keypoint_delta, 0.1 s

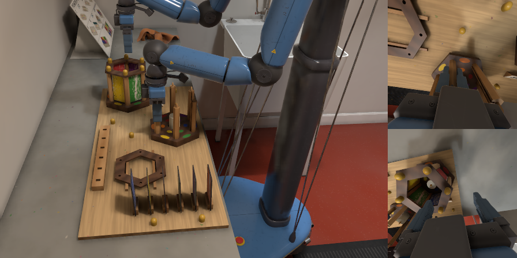R -232 511 1276, 0 100 0, -13 0 99, 94. L -94 625 951, 0 100 0, -14 0 99, 18. Base. Camera 726, 3 58 82, 100 -4 0

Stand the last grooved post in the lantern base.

R500500500 L500501500498501514502501486 B500500500
